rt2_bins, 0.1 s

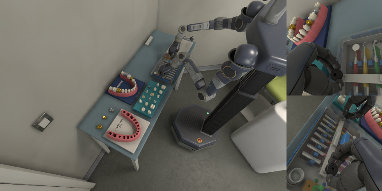R 468 -158 74, -1 0 -100, 7 100 0, 19, tips 14 31 123, 24 66 125, 6 66 125, -10 40 63, -21 39 57. L 471 67 75, 0 0 -100, -89 -46 0, 20, tips 16 -30 124, 23 -64 125, 6 -65 125, -10 -40 63, -21 -39 57. Base. Camera 253 869 1025, 24 -48 -84, -89 -45 0

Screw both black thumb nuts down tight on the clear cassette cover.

0 128 128 128 127 129 92 242 128 129 128 128 127 128 128 127 128 128 128 127 128 128 128 128 128 128 128 128 90 242 128 128 128 128 128 128 128 129 128 128 128 128 128 128 128 128 128 128
